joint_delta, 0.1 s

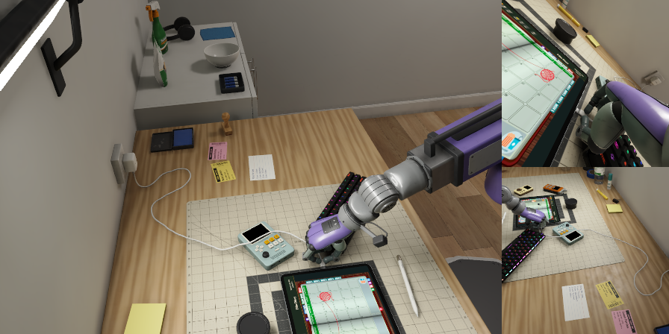R joints -59 76 40 -19 -40 25, 388 519 0, 5 -2 -100, 72 69 2, 0, tips 18 37 104, 19 56 104, 7 32 72, -8 29 66, -17 31 58. Torso joints 566. Camera 57 1143 821, 52 -61 -60, -78 -62 -5

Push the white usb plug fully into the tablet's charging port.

R492492494463524533501t500502498i501495497m500500500r500500498l501500501
